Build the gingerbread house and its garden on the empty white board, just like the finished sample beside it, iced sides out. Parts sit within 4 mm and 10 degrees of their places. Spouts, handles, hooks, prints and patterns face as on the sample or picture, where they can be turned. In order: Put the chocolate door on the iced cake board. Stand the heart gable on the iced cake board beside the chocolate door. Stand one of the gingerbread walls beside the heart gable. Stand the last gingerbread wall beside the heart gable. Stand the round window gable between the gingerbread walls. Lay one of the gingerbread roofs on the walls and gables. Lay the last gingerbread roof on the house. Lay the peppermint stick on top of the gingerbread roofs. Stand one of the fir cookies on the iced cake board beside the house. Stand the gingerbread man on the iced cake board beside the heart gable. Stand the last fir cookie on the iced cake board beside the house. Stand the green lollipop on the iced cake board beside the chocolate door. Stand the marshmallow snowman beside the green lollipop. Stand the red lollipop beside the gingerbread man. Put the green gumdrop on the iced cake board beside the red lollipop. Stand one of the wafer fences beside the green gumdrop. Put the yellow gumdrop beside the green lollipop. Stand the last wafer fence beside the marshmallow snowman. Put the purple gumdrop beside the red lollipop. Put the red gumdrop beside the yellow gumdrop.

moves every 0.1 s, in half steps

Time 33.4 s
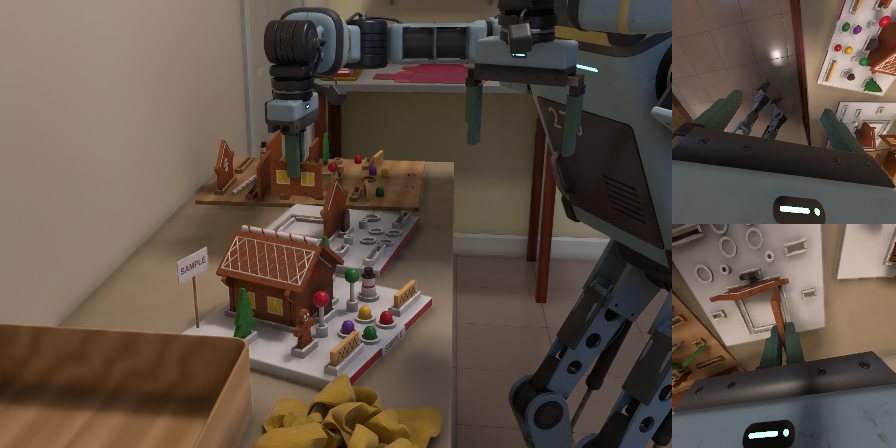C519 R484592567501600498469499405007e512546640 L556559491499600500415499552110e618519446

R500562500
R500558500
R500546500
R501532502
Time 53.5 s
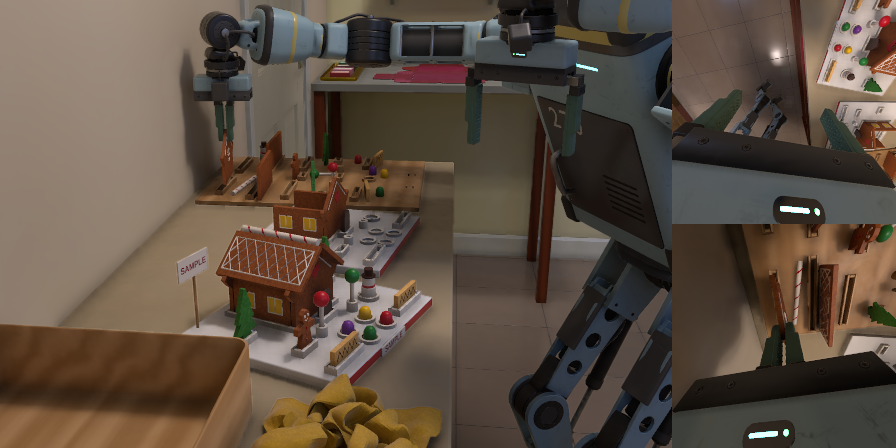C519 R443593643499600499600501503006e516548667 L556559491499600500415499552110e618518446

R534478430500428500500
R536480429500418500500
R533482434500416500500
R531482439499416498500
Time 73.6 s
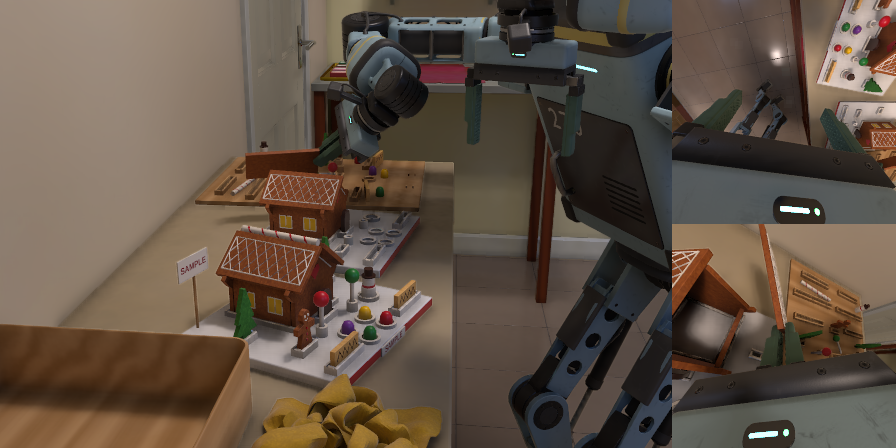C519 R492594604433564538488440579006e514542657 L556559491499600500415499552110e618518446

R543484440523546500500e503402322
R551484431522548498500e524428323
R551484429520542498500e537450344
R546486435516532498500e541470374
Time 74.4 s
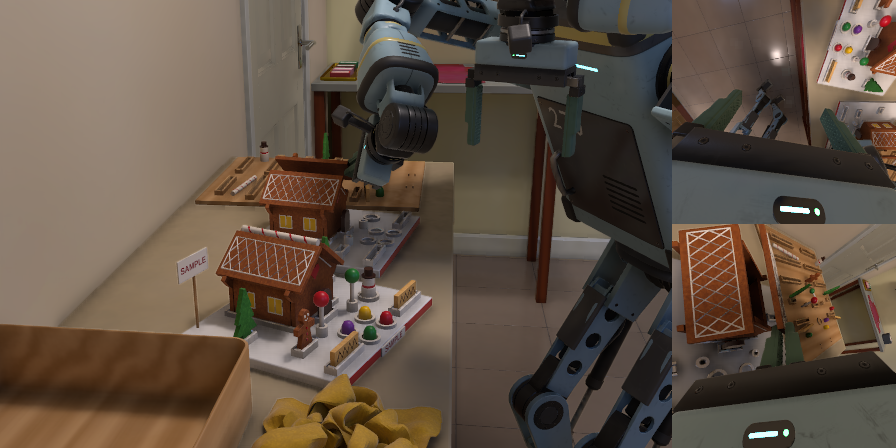C519 R507594583461551576519423561006e523524606 L556559491499600500415499552110e618519446

R497514488e509502481
Re502504493
hold
hold
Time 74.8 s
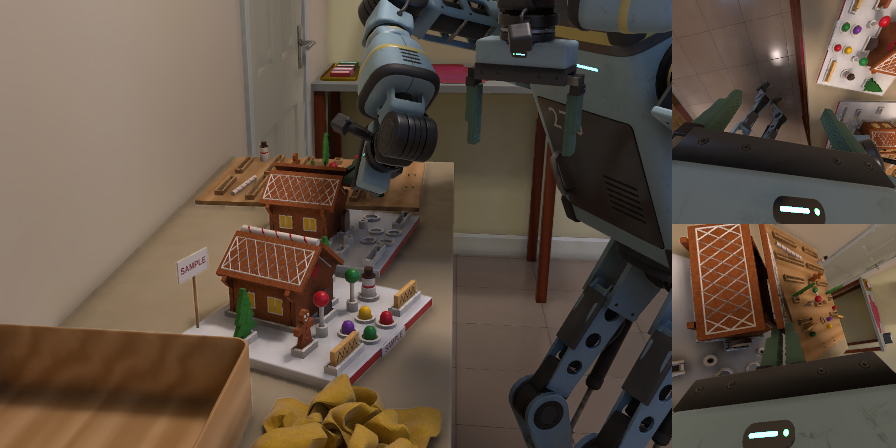C519 R506596581460551576519424562006e524524604 L556559491499600500415499552110e618518446

R498502501e503498495
R498504499e506494492
R497506497499500498500e509492487
R498506494e508498485
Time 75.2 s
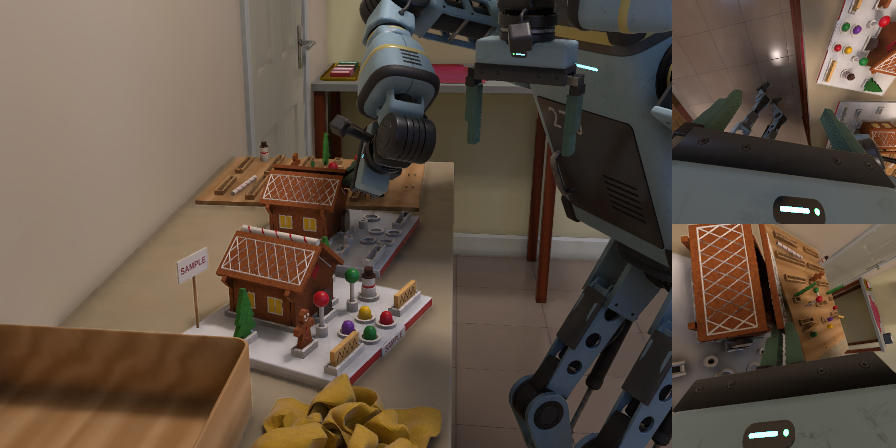C519 R506597581461552576519424562006e525523603 L556559491499600500415499552110e618518446

R498506494e506502486
R496504495
R499506498
hold
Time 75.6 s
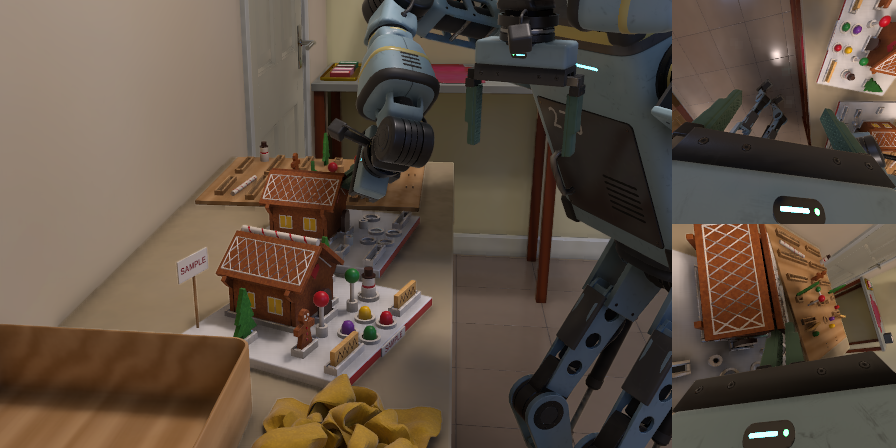C519 R505598580461552576519424562006e526523601 L556559491499600500415499552110e618518446

R500502500
R500502500
hold
hold
R500500500500502500510
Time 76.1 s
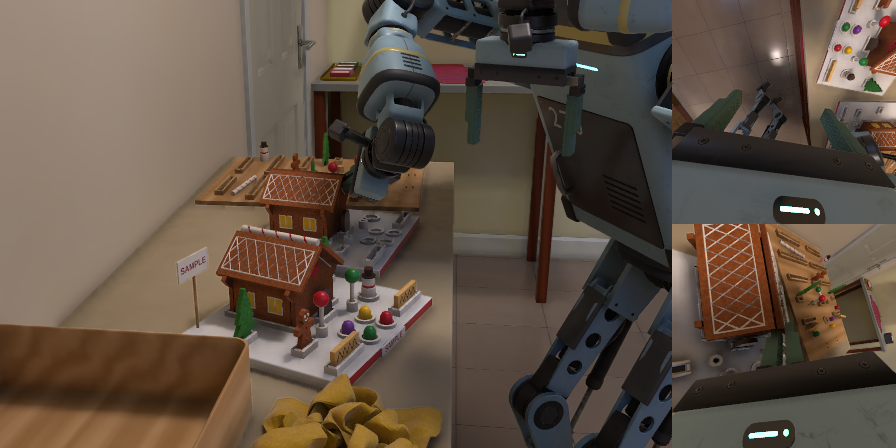C519 R505598580461552576519424562006e526524601 L556559491499600500415499552110e618518446

hold
hold
hold
R501498498
R507492488
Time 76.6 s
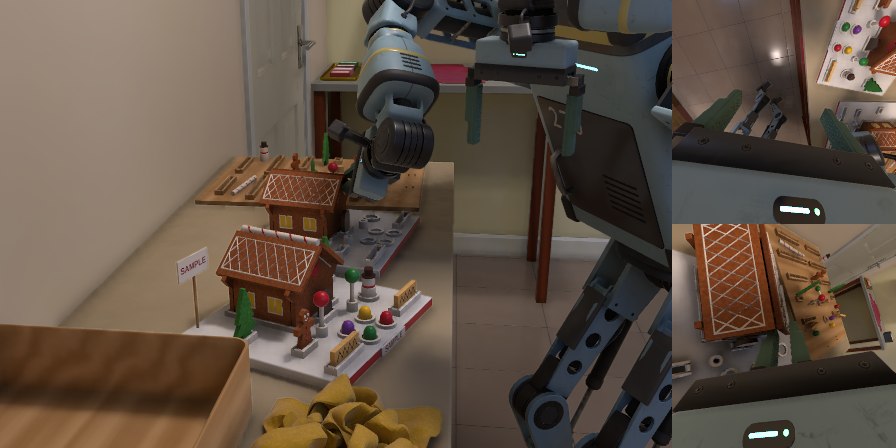C519 R505598580461552576519424561016e526524601 L556559491499600500415499552110e618518446

R513482473
R521470457
R526460451
R517452466
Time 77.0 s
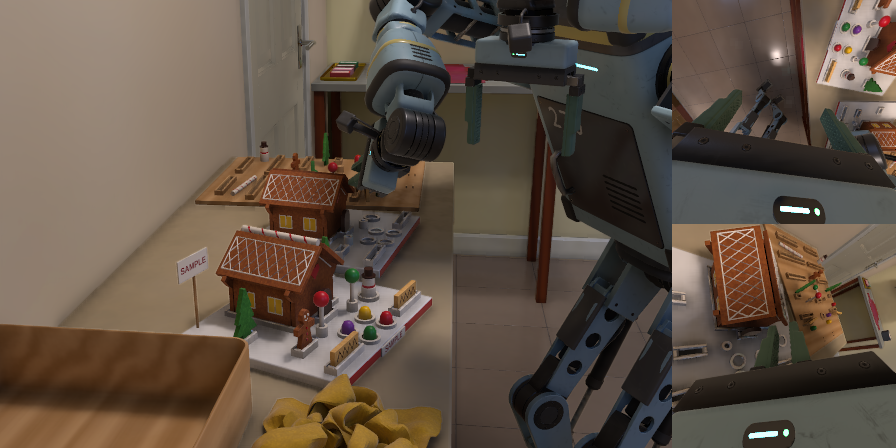C519 R509592572461552576519424561016e530522596 L556559491499600500415499552110e618518446

R502450491
R480466524495508497500
R461488555490520494500e479474550
R447508575481536493500e471478566
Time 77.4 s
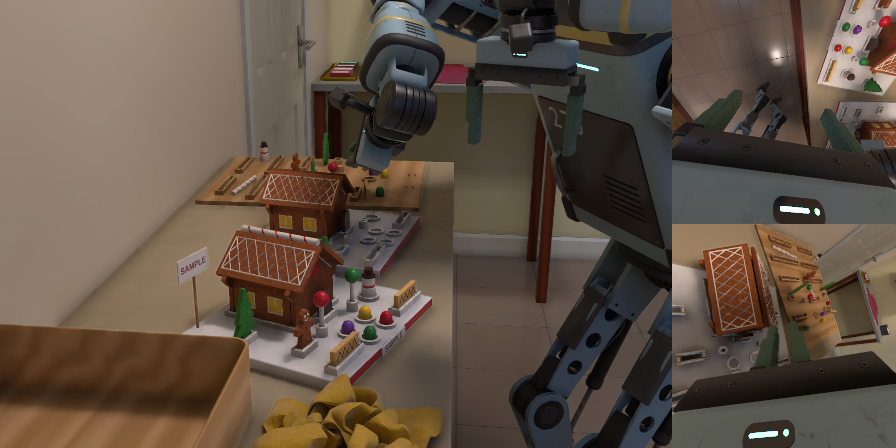C519 R506585576468555577522425563016e529517601 L556559491499600500415499552110e618518446

R441518583473550493500e461492584
R440524588467562495500
R439522586462568498500
R440524582459570503500e461526617
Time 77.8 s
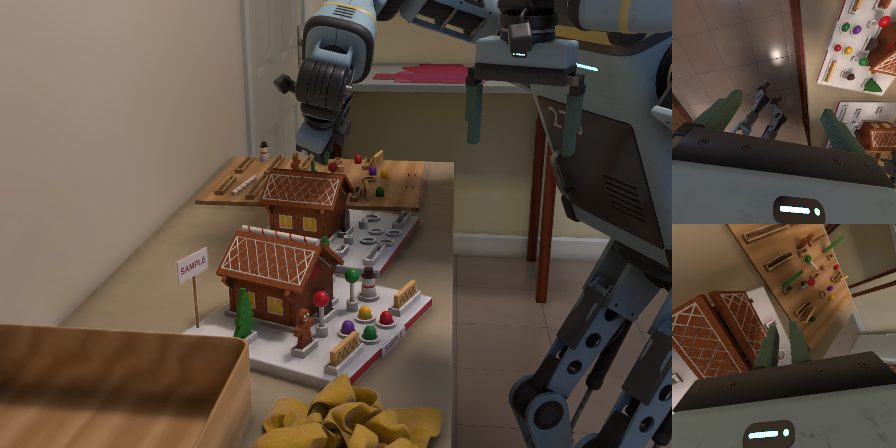C519 R493590594502573569547439563016e520517621 L556559491499600500415499552110e618518446

R441524577461570509500
R440522573462572513500
R437520572464572519500
R433520573467572524500
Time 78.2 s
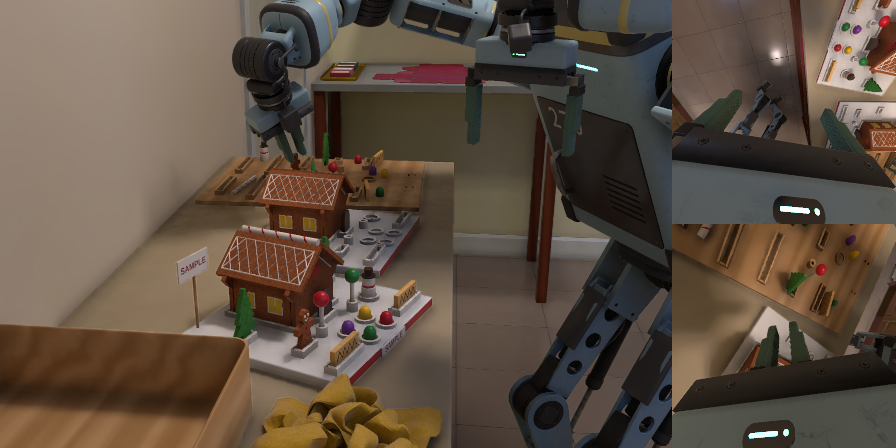C519 R480594610524590537582461542016e516522645 L556559491499600500415499552110e618518446

R430520574470572527500e505526605
R426518577473570530500e510534601 Le498502501
R424520582480566533500
R422522583486558531500
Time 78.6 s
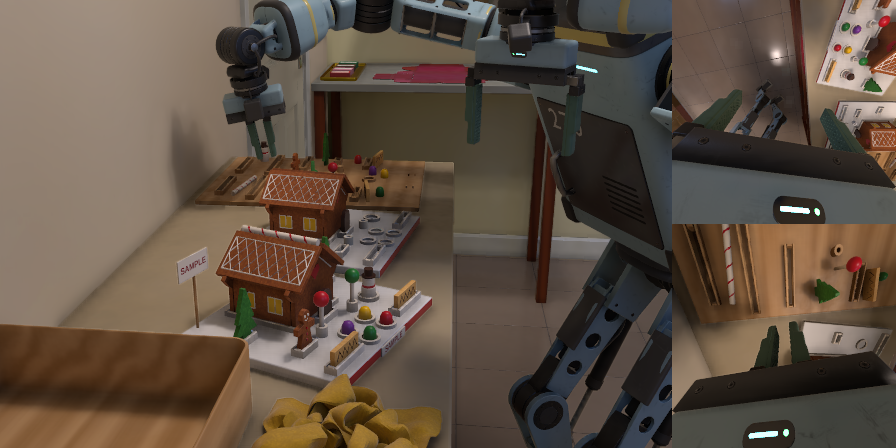C519 R464598626515599507599485499016e518528666 L556559491499600500415499552110e618519446

R425530582491550527500
R438538568493534521500
R456542550497520511500
R475538528500508506500
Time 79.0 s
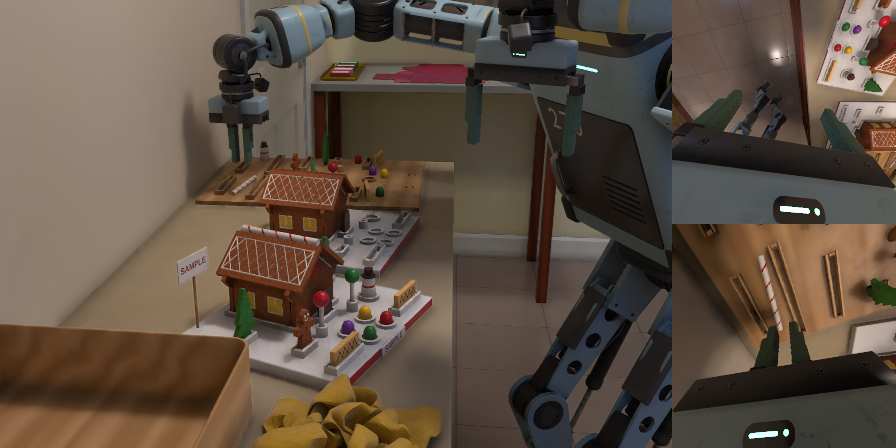C519 R450606641501600499596498472016e519534672 L556559491499600500415499552110e618519446

R489528512
R497516503
R500506500
hold
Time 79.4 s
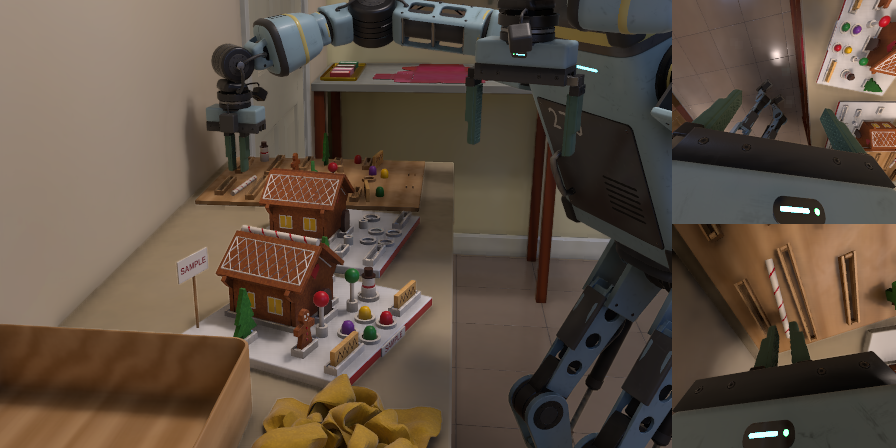C519 R449610642500600500596500471016e518536672 L556559491499600500415499552110e618519446

hold
R499514498
R499528498
R499540498499498498500
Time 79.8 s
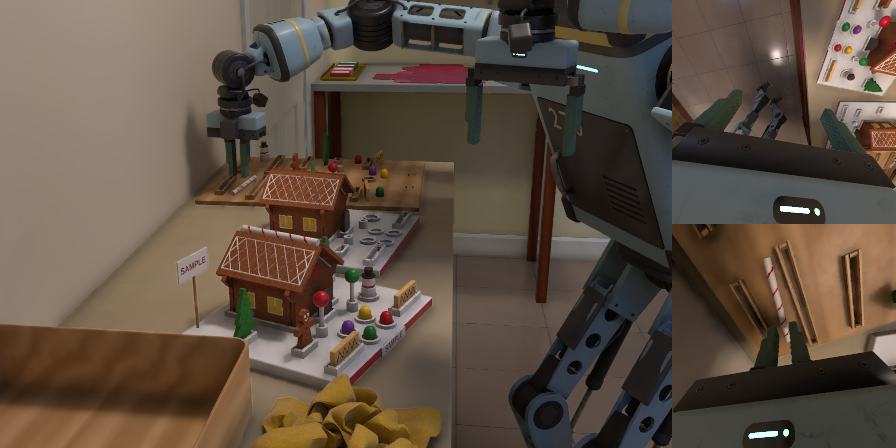C519 R449614642500600500596500472016e518537671 L556559491499600500415499552110e618519446

R499540498
R499534498500498500500
R500522500
hold
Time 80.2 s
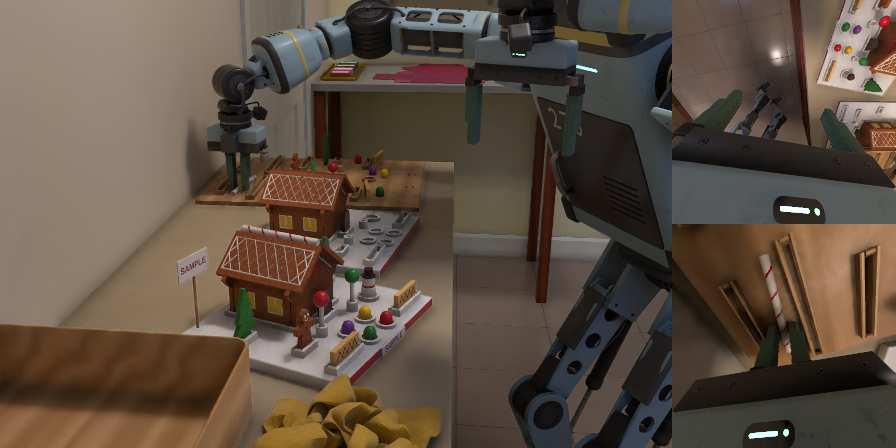C519 R449620642501600500596499473016e517541670 L556559491499600500415499552110e618519446

R500502500
R500500500500500500493
hold
hold
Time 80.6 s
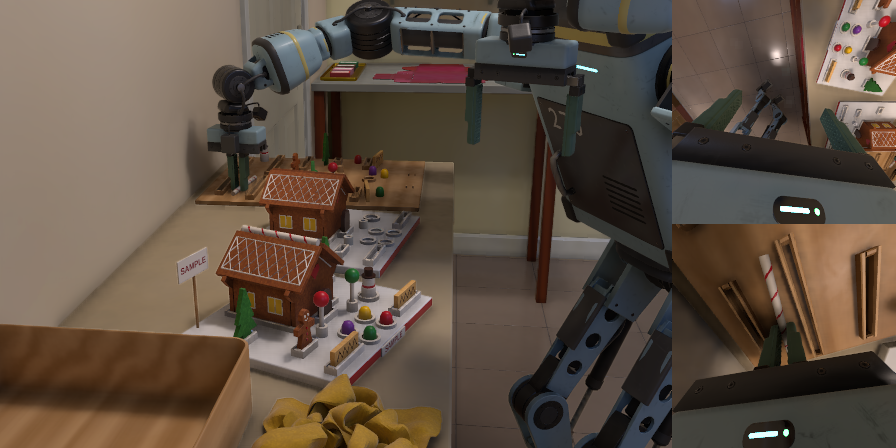C519 R449620642501600499596499473010e517541670 L556559491499600500415499552110e618519446

hold
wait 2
R500484500
R501470498
R508462485500494500500
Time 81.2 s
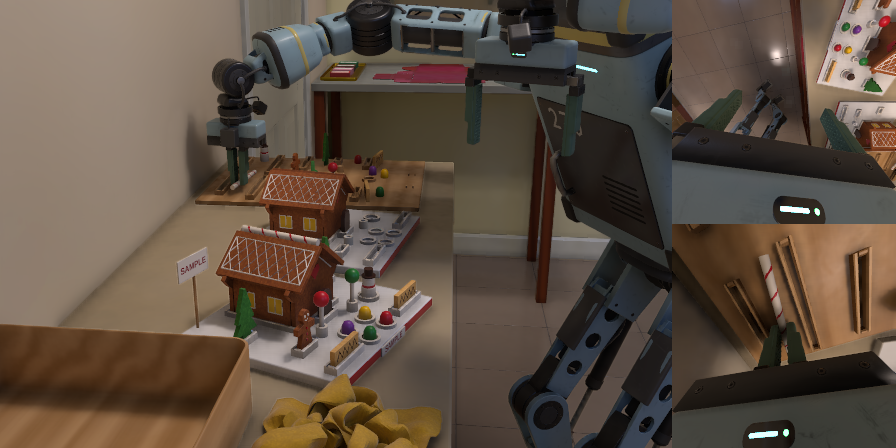C519 R449616641500600499596499473010e518540670 L556559491499600500415499552110e618519446

R521464471500486500500
R535462448500474500500
R548462428500462500500e504462501
R555460416500450500500
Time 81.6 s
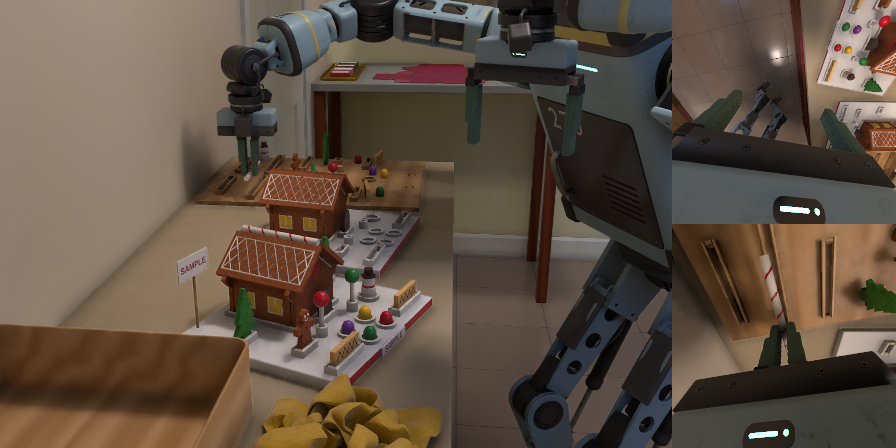C519 R458608629500600500600500496010e519533672 L556559491499600500415499552110e618519446

R558458413500440500500
R560460412499434498500
R558458411499432498500
R558458411500430500500
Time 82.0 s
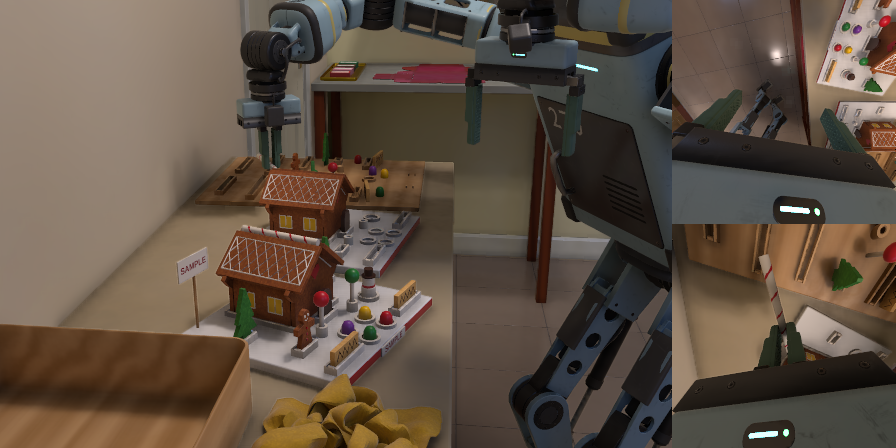C519 R470599610500600500590500543010e519527669 L556559491499600500415499552110e618519446

R558456411500428500500
R560458410500430500500e495474460
R558458413499434498500e495472452
R556458413499440498500
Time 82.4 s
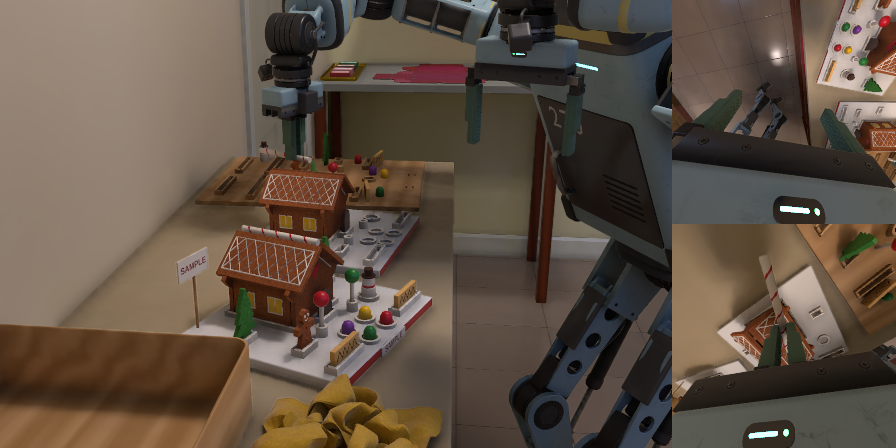C519 R483590591500600500557500582010e518521661 L556559491499600500415499552110e618518446

R556462418499448498500
R547466431500462500500
R537480446500474500500
R523500464500484500500
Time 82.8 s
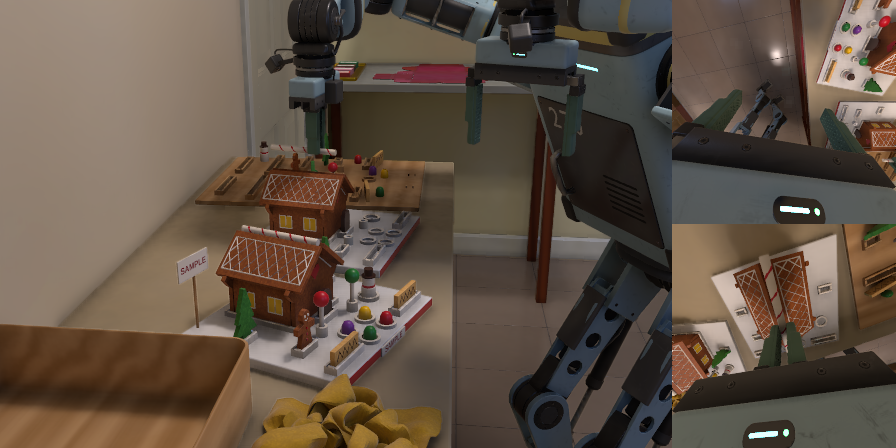C519 R493584578500600500534500594010e518518651 L556559491499600500415499552110e618518446

R512520482500492500500
R504530493
R499526498
R500516500
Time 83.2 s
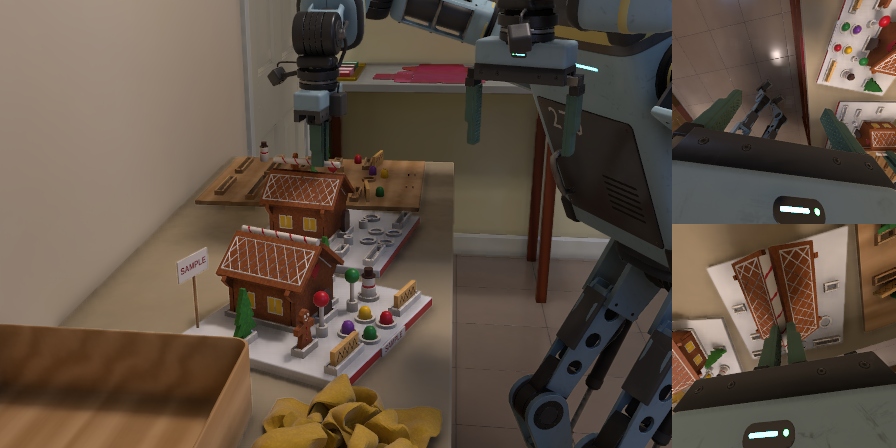C519 R494589576500600500532500595010e517520649 L556559491499600500415499552110e618518446

R501506502
hold
hold
R498502501498500499500
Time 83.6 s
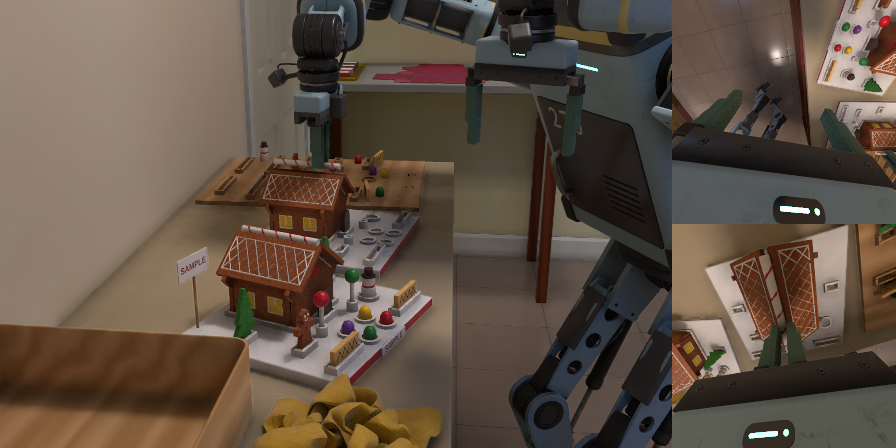C519 R494589576500600500532500595010e517520649 L556559491499600500415499552110e618518446

R498506501
R501510502
R500512500
R500512500
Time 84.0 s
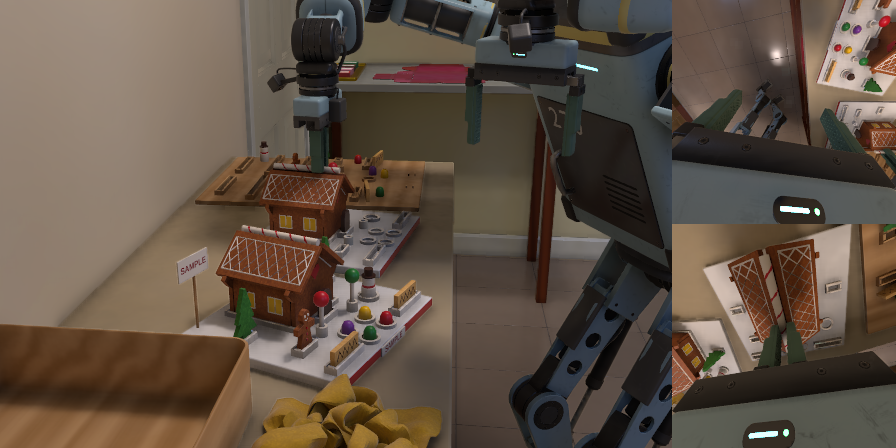C519 R494592576501600499532501595010e516521650 L556559491499600500415499552110e618518446

hold
hold
R500500500
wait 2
R500500500502498499507
hold
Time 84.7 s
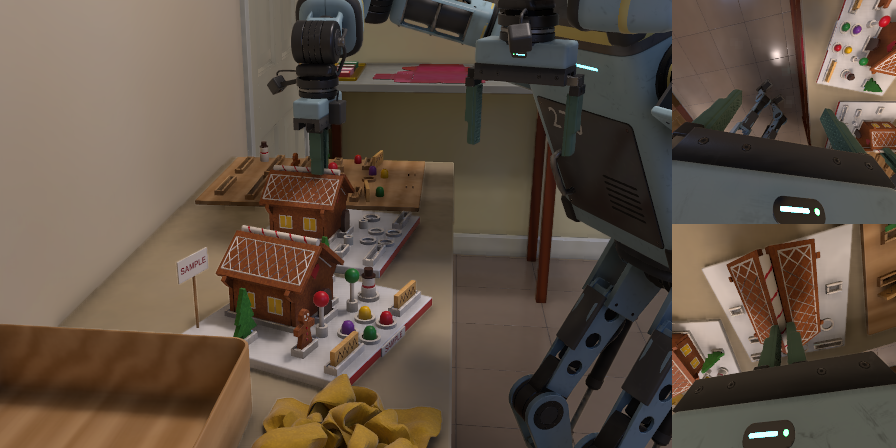C519 R494592577501600499531500595012e516522650 L556559491499600500415499552110e618518446

R500500500500500500500
hold
R500492500
R500476500
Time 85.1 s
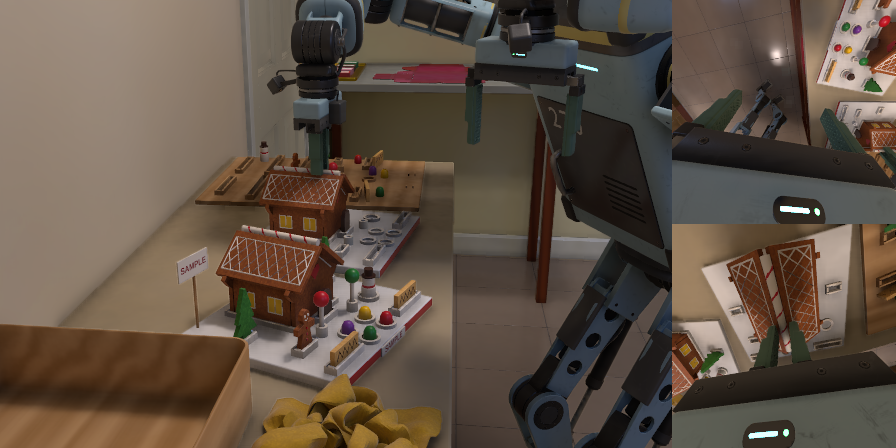C519 R494592577501600499531500595017e516522650 L556559491499600500415499552110e618518446

R499470511500494500500
R497478528500480500500
R496490551500460500500e509494545
R493498571500440500500
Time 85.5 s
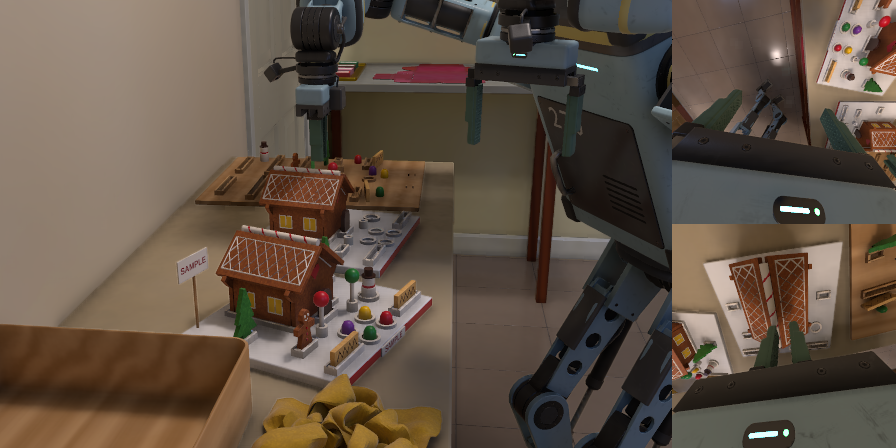C519 R493587582501600500516500599017e518520655 L556559491499600500415499552110e618519446

R491502579500424500503
R491504577500416500500
R492506573502412499500
R494506568502412499500
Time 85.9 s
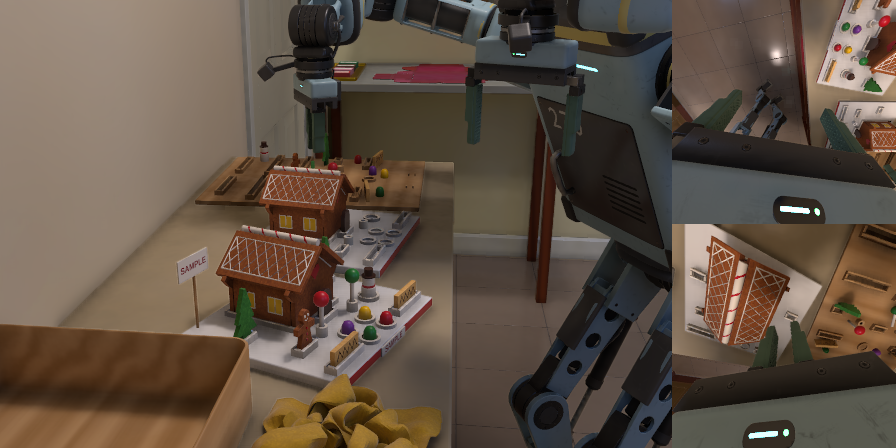C519 R491588599500600500458500591020e520524670 L556559491499600500415499552110e618519446

R494504568500412500500e520514557
R493504571499412498500e525510557
R494504573500412500500
R492506575500414500500
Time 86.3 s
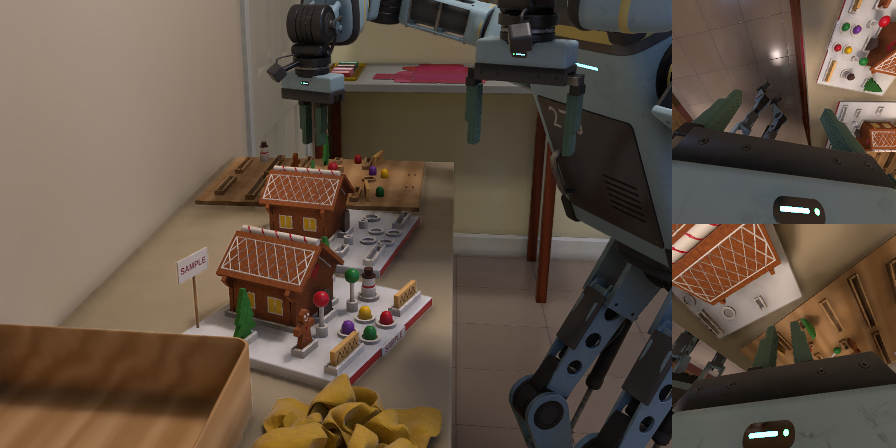C519 R489588614500600500412500547020e525527683 L556559491499600500415499552110e618518446

R492508575500420500500
R492512573502430499500
R494514560502448499500
R496518537500470500500
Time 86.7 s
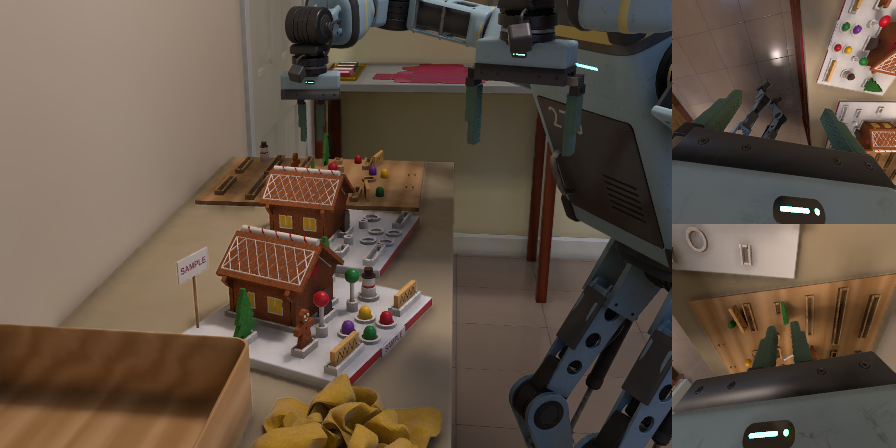C519 R488591629500600500400500498020e531532693 L556559491499600500415499552110e618518446

R499518517500488500500
hold
hold
R500500500500500500500
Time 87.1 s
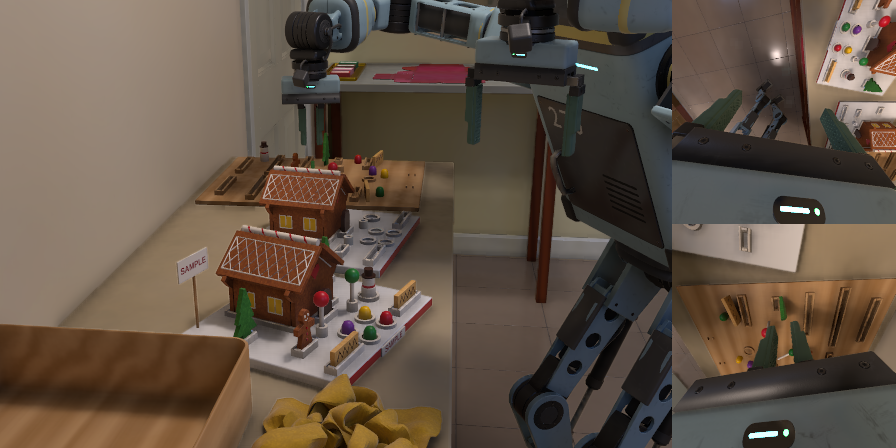C519 R487593631500600500400500493020e532533694 L556559491499600500415499552110e618518446

R500500500
hold
R500506500
R500518500
R502534499
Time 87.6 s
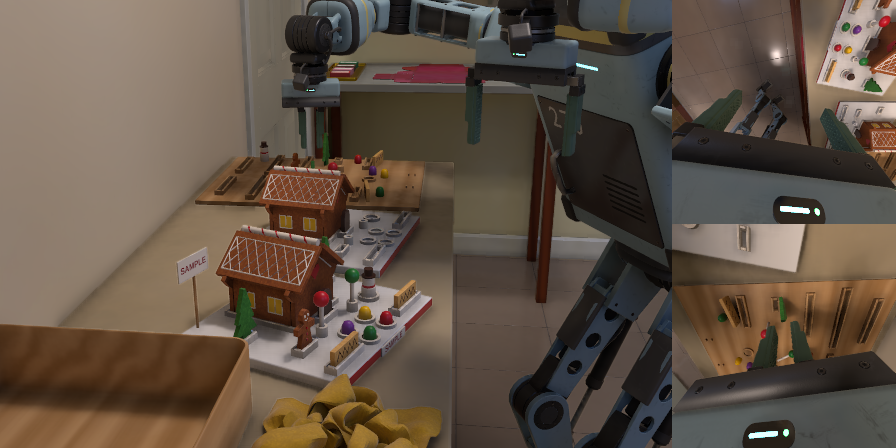C519 R487595631500600500400500493020e532533694 L556559491499600500415499552110e618518446

R502546499e498510501
R502550501498498501500e498510499
R500544500
R500536500
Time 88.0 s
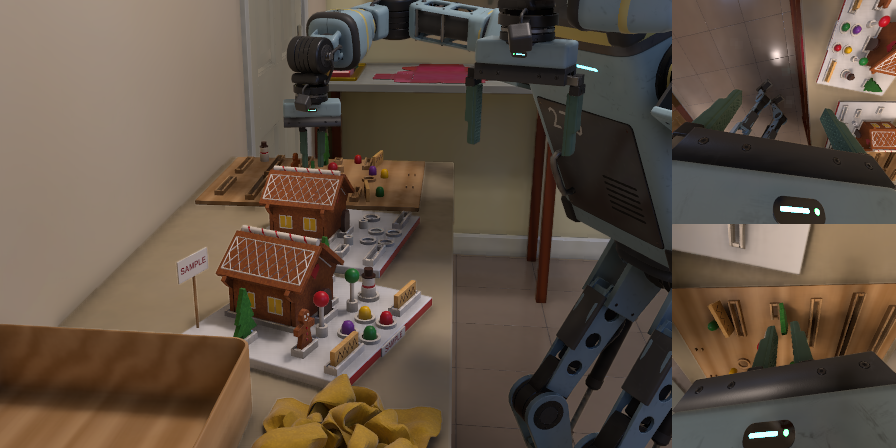C519 R488605631500600499400500492020e532536694 L556559491499600500415499552110e618519446

R500526500
R500514500
hold
hold
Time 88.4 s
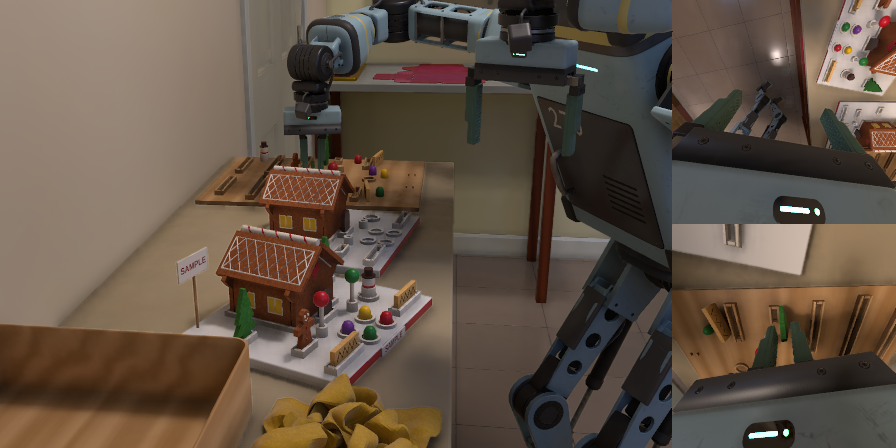C519 R488608631500600499400500492020e531537694 L556559491499600500415499552110e618519446

R500500500499500498488
hold
hold
hold
